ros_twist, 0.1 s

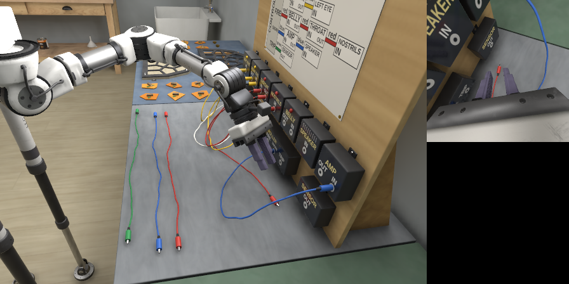R 832 -200 122, 38 -52 -77, -80 -59 0, 25. Base. Camera 574 -711 574, 18 79 -58, 98 -19 5

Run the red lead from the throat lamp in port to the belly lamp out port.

twist: {linear: {x: 0.037, y: -0.049, z: -0.110}, angular: {x: 0.00, y: 0.02, z: -0.64}}
gripper: {position: 0.025}
cmd_vel: {linear: {x: 0.000, y: 0.000}, angular: {z: 0.00}}
